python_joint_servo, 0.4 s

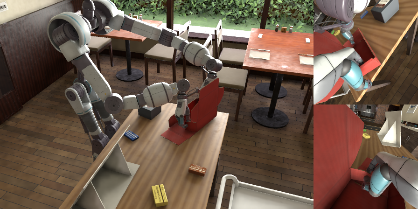R joints 42 4 -34 79 -23 -114 131, 729 -125 31, 36 -9 -93, -24 -97 0, 0, tips 26 50 132, 28 69 134, 9 56 79. L joints 76 28 -75 61 95 -70 -88, 799 140 69, 21 13 -97, 33 92 20, 32, tips 22 -27 154, 21 -103 154, 8 -55 93. Torso joints 550. Base. Camera 1056 -1509 1111, -30 78 -54, 94 35 -1
right.servo_j([0.726, 0.065, -0.600, 1.386, -0.402, -1.982, 2.284])
right.gripper.move(0.000)
right.move_thumb(0.026, 0.050, 0.132)
right.move_index(0.028, 0.069, 0.134)
right.move_middle(0.009, 0.056, 0.079)
left.servo_j([1.334, 0.492, -1.315, 1.064, 1.653, -1.224, -1.535])
left.gripper.move(0.032)
left.move_thumb(0.022, -0.027, 0.154)
left.move_index(0.021, -0.103, 0.154)
left.move_middle(0.008, -0.055, 0.093)
torso.move(0.550)
base.move(0.000, 0.000, 0.000)

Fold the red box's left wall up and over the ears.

right.servo_j([0.726, 0.064, -0.594, 1.373, -0.398, -1.974, 2.290])
right.move_thumb(0.029, 0.068, 0.122)
right.move_index(0.032, 0.051, 0.123)
right.move_middle(0.009, 0.055, 0.079)
left.servo_j([1.335, 0.489, -1.313, 1.048, 1.654, -1.227, -1.548])
left.gripper.move(0.030)
left.move_index(0.022, -0.101, 0.155)
left.move_middle(0.008, -0.054, 0.092)
